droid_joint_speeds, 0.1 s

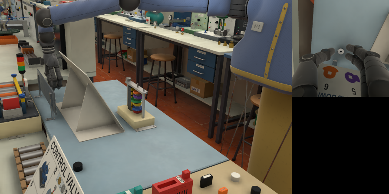R joints 94 40 -118 40 -78 20 -10, 920 -677 58, -5 -1 -100, -18 98 0, 31, tips 0 -28 176, 15 26 178, -15 26 178. Torso joints 691. Base. Camera 1208 801 567, -47 -80 -37, -87 49 3

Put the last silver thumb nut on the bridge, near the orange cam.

[-0.05, 0.04, 0.17, 0.06, 0.08, -0.15, 0.52, 0.79, 0.000, 0.000, 0.000, 0.000, 0.000, 0.000, 0.000, 0.000, 0.000, 0.000, 0.000, 0.000, 0.00]
